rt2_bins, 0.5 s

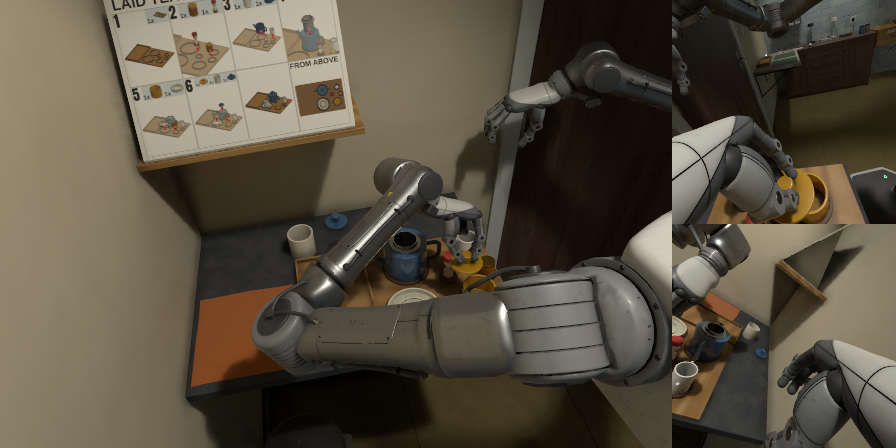R 674 -93 1111, 10 22 -97, 39 89 24, 55, tips 13 15 134, 25 86 135, 7 87 136, -11 87 131. L 446 119 1025, -35 -6 -93, -18 98 0, 13, tips 16 -34 134, 26 -60 135, 6 -66 135, -11 -46 61. Base. Camera -147 487 1744, 73 -13 -67, -27 -96 -11

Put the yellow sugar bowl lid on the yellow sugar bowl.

0 128 128 128 128 128 128 120 128 128 128 128 128 128 128 128 128 128 128 128 111 110 106 128 125 104 254 127 131 129 128 126 129 128 127 128 128 128 128 128 128 128
